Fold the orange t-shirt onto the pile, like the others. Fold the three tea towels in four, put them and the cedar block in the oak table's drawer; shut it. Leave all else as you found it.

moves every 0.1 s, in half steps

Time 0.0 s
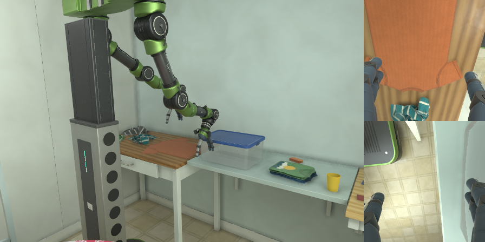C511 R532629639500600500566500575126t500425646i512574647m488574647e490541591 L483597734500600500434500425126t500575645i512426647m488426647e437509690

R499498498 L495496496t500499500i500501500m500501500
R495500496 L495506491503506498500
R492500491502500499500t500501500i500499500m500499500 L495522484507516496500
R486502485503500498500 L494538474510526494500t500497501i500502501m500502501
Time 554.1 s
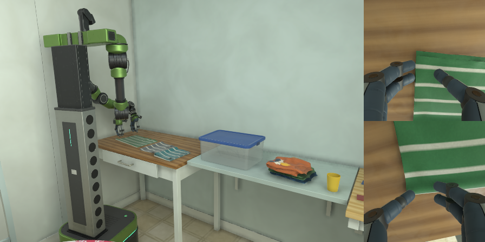C511 R358643816502600497568496426029t500476646i512523647m488523647e389577719 L388643849502600498568497427030t500524646i512477647m488477647e328559796

R480558528 L494558490
R487546517501502502500 L496546493
R496532505 L498530497
R499520498 L498520497
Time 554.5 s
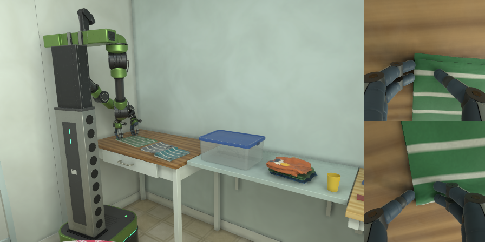C511 R356651819502600497567497426029t500476646i512523647m488523647e387576725 L387651848502600498568497427030t500524646i512477647m488477647e330556799

R501514497 L501512497
hold
R501508497
Rt500499500 L498508497
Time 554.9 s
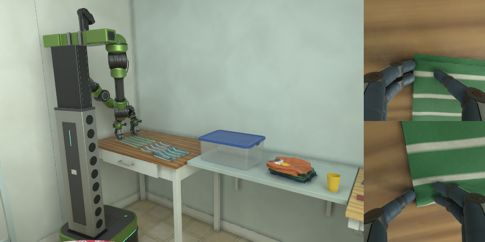C511 R356651819502600498567497426029t500477645i512523646m488523647e387576725 L388651848502600498568497427029t500523645i512477647m488477647e331554801

hold
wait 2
R502508496 L500506496
R503508493499500498500t500509497i500493498m500493498 Lt500491497i500507498m500507498
Rt500519493i500485495m500485495 L500506493t500481493i500515495m500515495
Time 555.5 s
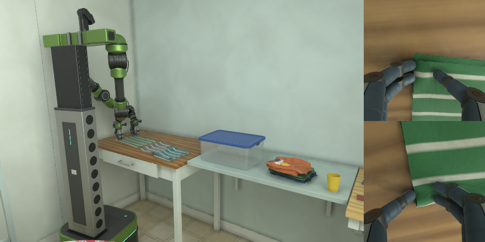C511 R356652819502600498567497426023t500480644i512520645m488520645e387576725 L388652848502600498568497427023t500520644i512480646m488480646e332554801

R505506492t500525489i500480493m500480493 L500506493t500475489i500520493m500520493
Rt500519491i500483494m500483494 L502504492500498500500t500480491i500517494m500517494
Rt500514494i500487496m500487496 Lt500487494i500512496m500512496
R501500495499500498500t500512495i500489497m500489496 L501498495499500498500t500487495
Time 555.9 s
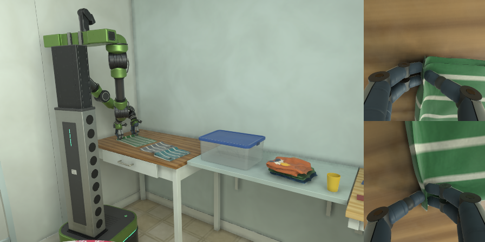C511 R357652818502600497567496426001t500492640i512510642m488510643e387576725 L388652848502600498568497427001t500508640i512490643m488490643e332555800

R503500493t500513495m500488496 L501498495i500512496
R503502493i500488496 L503498493m500512496
R503502493497500499500t500514494m500487496 L502500492497500499500t500486493i500513495
R504502491i500487495m500487495 L502498492i500514495m500513495
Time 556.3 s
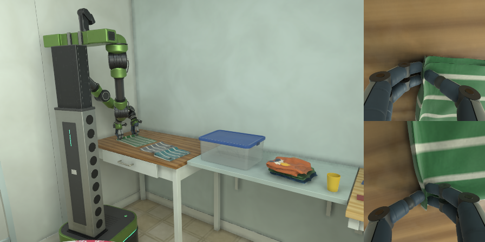C511 R357652818503600497567496426001t500492641i512510643m488510644e387576725 L389652848503600497568496427001t500508641i512490644m488490643e332554800

R504502491t500515493 L502498492t500485493m500513495
R504502491i500486495m500486494 L502498492
R505500492t500516492 Li500514494m500514494
R503500493 L500498493t500484492m500514494
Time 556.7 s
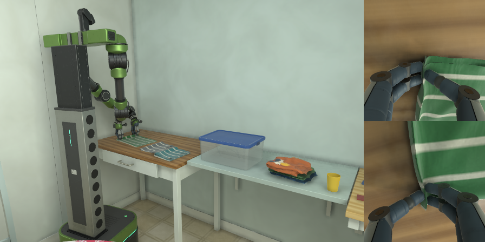C511 R358652817503600496567495426001t500492641i512509644m488510644e387576724 L389652847503600496568495427000t500508641i512490644m488491644e332554800

hold
hold
Li500515494
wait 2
R507496489 L503494493
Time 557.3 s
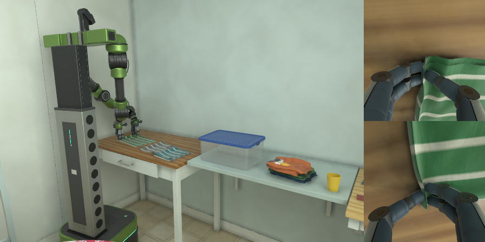C511 R358652817503600496567495426001t500492641i512509644m488510644e388576724 L389652847503600496568495427000t500508641i512491644m488491644e332554800

R515490482 L509488488
R521484476 L515480482m500514494
R524476474502498499500i500486494 L519474477501498497500t500483491
R526470470499498498500 L521468473498498497500
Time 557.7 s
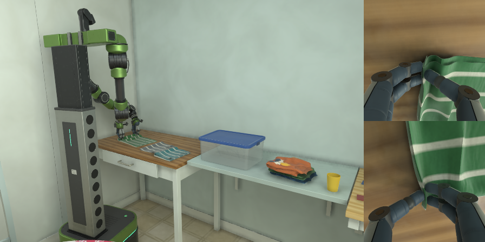C511 R361650814503600496567495426001t500492641i512510644m488509644e389577720 L391650845503600496568495427000t500508641i512491645m488491644e331557796

R528462469498498497500 L525462468497498495500m500514494
R531456465495498496500 L529454466i500515493
R532450464495498496500 L531450463497498495500
R535446461495498496500 L537444461497498495500
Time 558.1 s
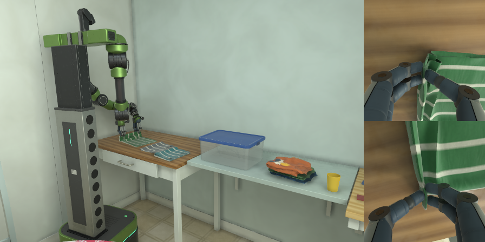C511 R366642808505600494568492427001t500492641i512509644m488509644e391579714 L397642839506600495569492428000t500508642i512491645m488491644e329562791

R536440460495498496500 L538440459497498495500
R539436456500496500500 L541434455502498499500
R542430454505496504500t500517492 L541430452507498503500
R545426450510496508500 L545426450510498508500
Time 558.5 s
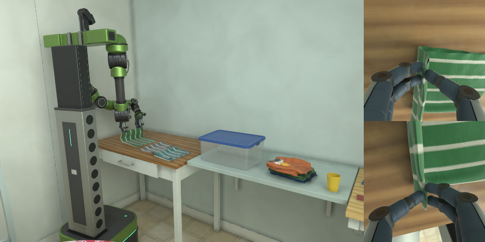C511 R373631801505600495569493428001t500492642i512510645m488510644e393580707 L403631832506600496570493429000t500508642i512491645m488491644e329565785

R548426448511498510500m500485494 L546426449512498509500
R546436449512498512500t500517491i500485493 L547434451513498511500
R541450452510498513500m500484493 L544450453513498511500
R537472457512498512500i500484493 L538470459513498511500
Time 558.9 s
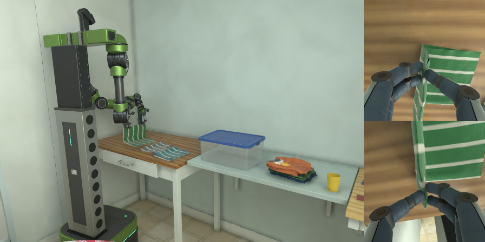C511 R380621793498600502570503429000t500492642i512510645m488509645e394580696 L411621824500600504571502429000t500508642i512491645m488491644e332566779

R532490464512498512500 L534488463513498511500
R529502466512498512500 L529502466513498511500
R528510469512498512500 L530508468513498511500
R531520465512498512500 L531518465511498507500
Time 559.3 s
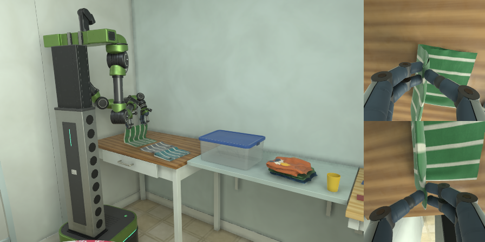C511 R385621788491599509571512430000t500492642i512510645m488509645e392579687 L416622819494599511571512431000t500508641i512491645m488491644e335566776

R533532462512498512500 L534530463510500506500
R538546459511498510500 L536544460508498502500
R539556456511498510500 L540556458507498503500
R539562456511498510500 L539562456505498501500
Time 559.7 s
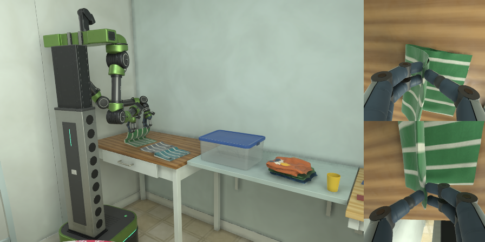C511 R392629782485598515570521432000t500492642i512510645m488509645e389578679 L422629813491598515571517432000t500508641i512491645m488491644e339565773

R537562457511498510500t500518491 L536562460507498500500m500515493
R535558461510498508500 L533554462507498500500
R531552463509498507500 L532548464508498502500
R528546465509498507500t500518490 L531544465508498502500
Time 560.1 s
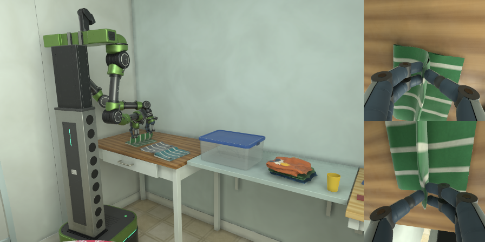C511 R398638776479596520570529434000t500492642i512510645m488509645e383577677 L428638806489598519572521434000t500508641i512491645m488491644e344562771

R525540468508498505500 L528540469
R517528478 L517528478504500500500
hold
hold
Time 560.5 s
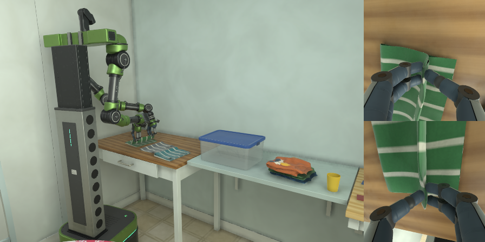C511 R401643772477595523570532436000t500492642i512510645m488509645e380576677 L431643803489597522572523434000t500508641i512491645m488491644e349559770

R496500498500500500500 L499500498500500500500
hold
L499498498
R499498498
R501502497 L499500498
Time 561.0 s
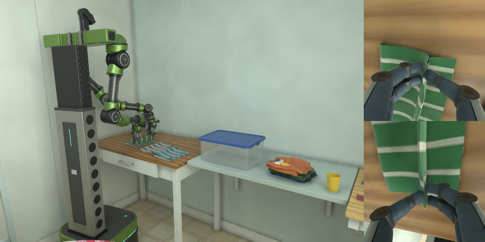C511 R400643772477595523570532436000t500492642i512510645m488509645e380576677 L431643803489597521572523434000t500508641i512491645m488491644e349559770

R501510495503500501500 L501508495503498501500
R502518492505498504500 L504516491505498501500
R501522490 L507520489
R503522489505498504500 L507522489505500501500
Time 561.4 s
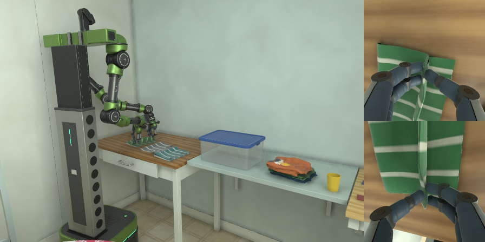C511 R401645771476594524570534437000t500492642i512510645m488509645e379576678 L432645802488596523572525435000t500508641i512491645m488491644e351558770

R503522489505498504500 L507522489504498502500
R502518492 L507518491
R500512496504500502500 L503510493503498501500
R498504497 L501504497502500499500
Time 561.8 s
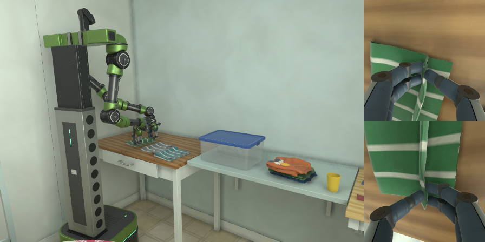C511 R402649770474593526569537438000t500492642i512510645m488509645e379577679 L434649801486596525572527436000t500508641i512491645m488491644e355555770

hold
Rm500484493
hold
hold
R501502497496500498500t500512494i500489495m500489495 L503498498499500498500t500489495i500510496m500510496
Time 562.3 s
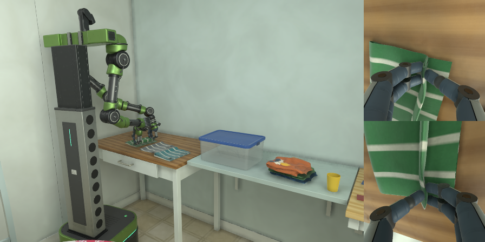C511 R402649770474593527569538438000t500492642i512510645m488509645e379577679 L434649800486596525572527436000t500508641i512491645m488491644e355555770

R505502492494500494500t500499500i500500499m500500499 L506500494497500495500t500502501i500499500m500499500
R508502490492500491500t500490503i500507502m500508502 L508500490493500492500t500510504i500492502m500492502
R509502488492498491500t500489503i500508502m500509502 L510502489492500491500t500512504i500491502m500491502
R511500487491498489500t500485503i500511502m500512502 L511500487492500491500t500514503i500489502m500489502
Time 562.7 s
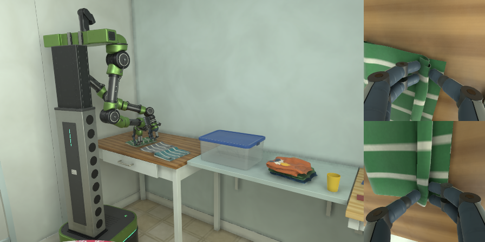C511 R403649769477594524570533437012t500485644i512514646m488514646e378576679 L435649799489597523573523436013t500515645i512485646m488485646e355555770

R512500486492500491500t500492502i500507501m500507501 L511498484491500489500t500508501i500493501m500493501
R512498486492500491500t500496500i500504500m500504500 L511496484491500489500t500503500i500497500m500497500
R512498486492500491500 L510496485491500489500
R515496482492500491500 L514494485491500489500
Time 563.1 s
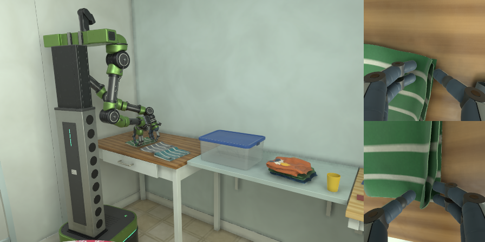C511 R406649766482597519572526436026t500477645i512521647m488521647e378576678 L438649797496598517574515434026t500523646i512479647m488479647e354555770

R517496478 L516494481492500491500
R521494476494500494500 L519494477492500491500
R522494475 L520494474492500491500
R522494475 L521494473493500492500
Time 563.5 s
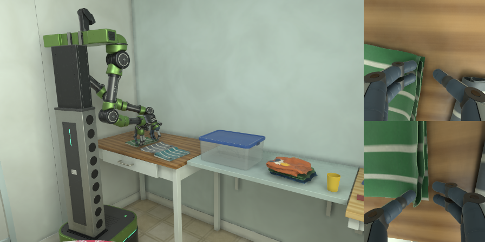C511 R410649762485598516573522435026t500477645i512521647m488521647e377576678 L441648793501599513575508434026t500522646i512479647m488479647e354555770

R522496475499500498500 L521492476494500494500
R515496482 L516494484
L507496491
L500498496499500498500
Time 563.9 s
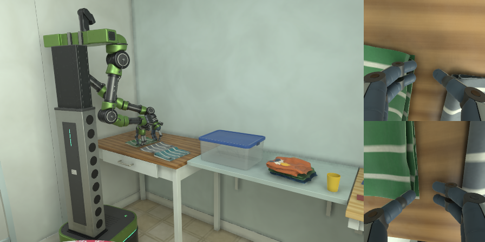C511 R412648759486598516573521435026t500477645i512521647m488521647e375576679 L444648790502599511575505434026t500522646i512479647m488479647e357553770

hold
hold
L497498499
hold
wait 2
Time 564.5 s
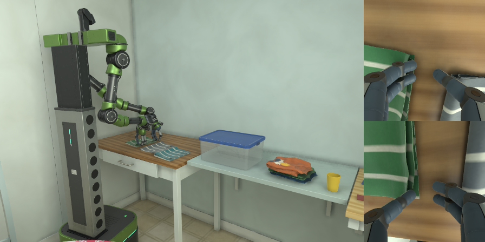C511 R412648759486598516573521435026t500477645i512521647m488521647e375576679 L444648790503599511575505434026t500522646i512479647m488479647e356554770

hold
R503486510497500495500 L496486500499500498500
R506472518492500491500 L490472503498500497500
R494464529489500486500 L478466513
R476468533487500487500 L466468525497500495500
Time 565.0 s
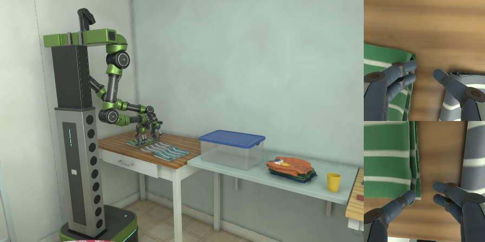C511 R413645762489599512574516434026t500477645i512521647m488521647e377576679 L443645791504599510575503434026t500522646i512479647m488479647e352557769

R459484536489500486500 L457486533
R456502536490500487500 L455504534497500495500
R466524525491500489500 L466524525
R482536513493500492500 L482538513
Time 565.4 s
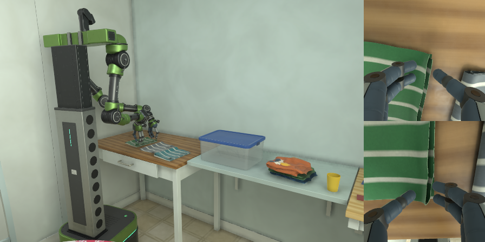C511 R407644767497600506575506434026t500477645i512521647m488521647e382577677 L437644796507599508575500434026t500522646i512479647m488479647e345562770

R499538498 L502538499499500498500
R512532488 L512532488
R515522486 L514522485
R512512486 L512512486
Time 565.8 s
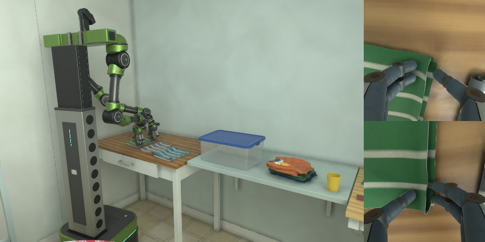C511 R408650767499600504575504434027t500477645i512521647m488521647e383577678 L438650796507599508575500434026t500522646i512479647m488479647e348559771

R507498491 L507498491
R501484495 L501484495
R498458501 L496460498
R495432503 L494432501
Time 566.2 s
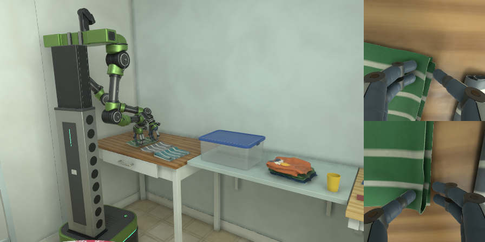C511 R409649766499600504575504434027t500477645i512521647m488521647e382577677 L439649794507599508575500434026t500522646i512479647m488479646e349559770

R490410506 L490410506
R485404506 L486404508
R487428505 L486428508
L490460503
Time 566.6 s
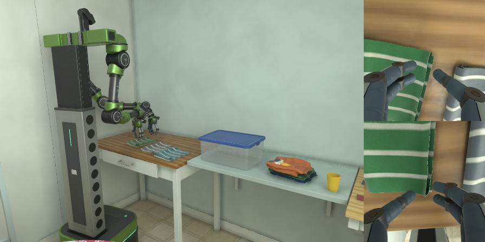C511 R408634767499600505575504434027t500477645i512521647m488521647e382576676 L438634795508599508575499434026t500522646i512479647m488479646e342564768

hold
hold
R500498500
hold
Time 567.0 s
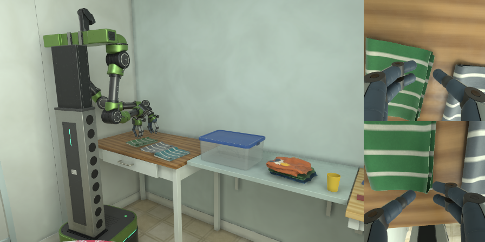C511 R408633767499600504575504434027t500477645i512521647m488521647e382576676 L437633796507599508575500434026t500522646i512479647m488479646e342564768

B497499499
B489495494
B478489488
B466483482
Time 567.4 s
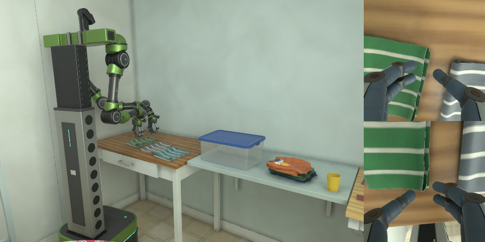C511 R409633763499600504574503432027t500477645i512521647m488521647e382576671 L439633791508599507574499433026t500522646i512479647m488479646e343565764

B455479477
B447475473
B442473470
B440472469
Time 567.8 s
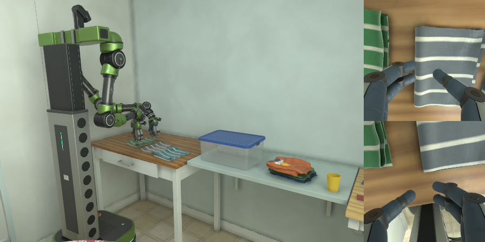C511 R412633732499600504569504427027t500477645i512521647m488521647e378576644 L444633758508599507569500427026t500522646i512479647m488479646e346565740

B440473469
B443474471
B449476474
B458480478
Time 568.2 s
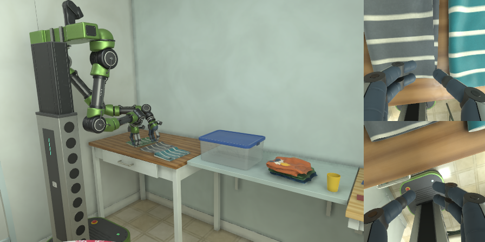C511 R413633700499600505562504422027t500477645i512521647m488521647e372576615 L447633723509599506562500422026t500522646i512479647m488479646e348564713

B468485483
B479490489
hold
hold
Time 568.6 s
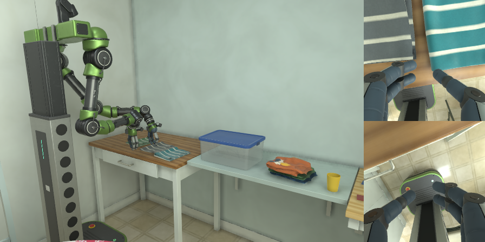C511 R412633686500600505559504420027t500477645i512521647m488521647e369576603 L447632708509599506559500420026t500522646i512479647m488479646e348564702

hold
hold
hold
hold
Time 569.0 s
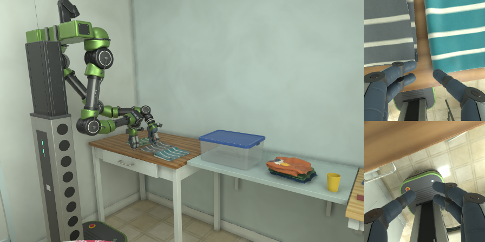C511 R413633688500600504559504420027t500477645i512521647m488521647e369576604 L448633710509599506560499420026t500522646i512479647m488479646e349564702

hold
hold
hold
hold
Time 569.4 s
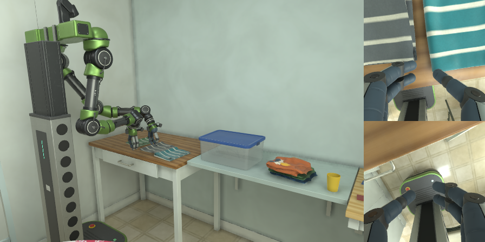C511 R413633687500600505559504420027t500477645i512521647m488521647e369576604 L448633709509599506560500420026t500522646i512479647m488479646e349564702

L498498501
hold
hold
R488498503498488492500 L486486527i500499500
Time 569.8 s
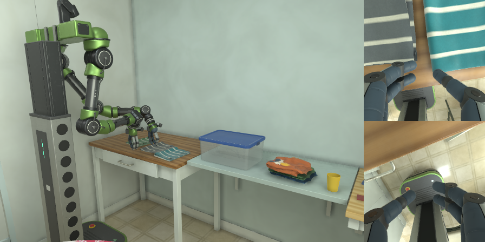C511 R413633687500600504559504420027t500477645i512521647m488521647e369576604 L448633709509599506560500420026t500522646i512479647m488479646e348564702

R476498507494478485500i500501500m500501500 L475472555501498502500t500501500m500499500
R467498511492468479500 L466462579499496503500
R463498513493466476500t500499500 L461460584500496504500i500499500
R462498511493464476500 L461460584m500499500
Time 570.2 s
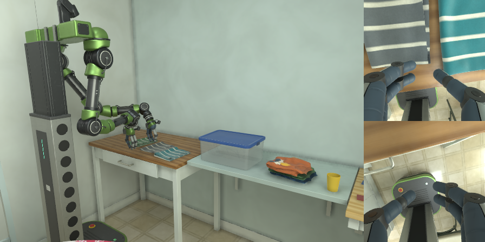C511 R409633689509600501570495429027t500477645i512522647m488522647e372576601 L443628719508600506561500421028t500523646i512478647m488478646e346566706

R462498511493464476500i500501500m500501500 L463462583500496504500t500501500i500499500m500499500
R462498511493462476500 L462464581
R463498513495462475500t500499500i500501500m500501500 L462466581499496503500i500499500m500499500
R464500514495462475500 L462466581499496503500
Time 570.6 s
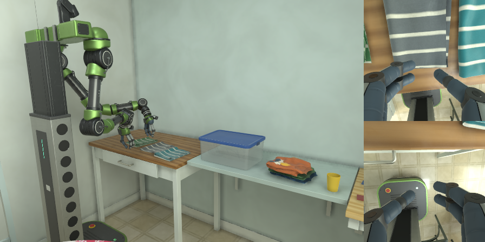C511 R403633691523597501582481446029t500476645i512523647m488523647e376576599 L437622733506600506562501422029t500524646i512477647m488477647e343566710

R464500514495462475500t500499500i500501500m500501500 L461470579t500501500i500499500m500499500
R465500516495462475500 L461472579499498503500
R465498516497462476500t500499500i500501500m500501500 L460476577499498503500t500501500i500499500m500499500
R466498518497462476500 L460478577499496503500
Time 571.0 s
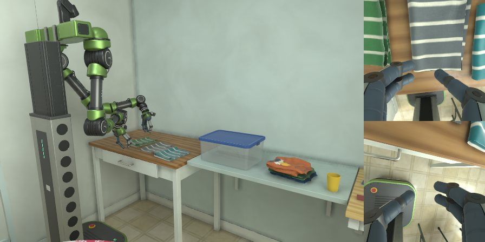C511 R398633693536593504588468465031t500475645i512524647m488523647e381577599 L431618746504600505563501423031t500525646i512477647m488477647e342565715

R466500518497460476500t500499500i500501500m500501500 L459480576499496503500t500501500i500499500m500499500
R467500520497460476500 L461484575
R469502518497460476500t500499500i500501500m500501500 L460488573499498503500t500501500i500499500m500499500
R469502518500460477500 L459490571499498503500m500499500
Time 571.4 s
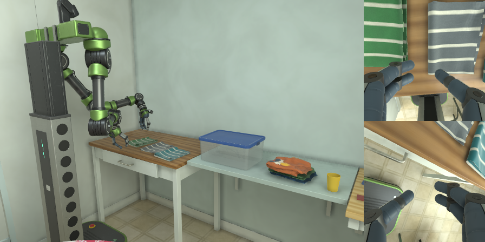C511 R394633697547588512588455486033t500474645i512524647m488524647e385577601 L425615759503600505565502424033t500526646i512476647m488476647e341564721

R470504520500460477500t500499500i500501500m500501500 L459492571499496503500t500501500i500499500m500499500
R468506521500458477500 L459492571499496503500m500499500
R468508521500458477500t500499500i500501500m500501500 L459492571t500501500i500499500m500499500
R468512521500458477500 L458492570498498501500
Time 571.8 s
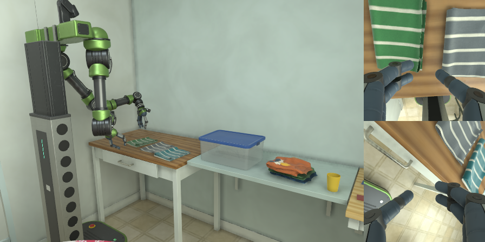C511 R389633701554581524582443506035t500474645i512525647m488525647e388578603 L419614771502600504566502425035t500527646i512475647m488475647e340563726

R470514520502458476500t500499500i500501500m500501500 L458494570498498501500t500501500i500499500m500499500
R471516522502458476500 L459494569497496502500
R470518520502458476500t500499500i500501500m500501500 L458494567t500501500i500498500m500499500
R469518523502458476500 L457494565m500499500
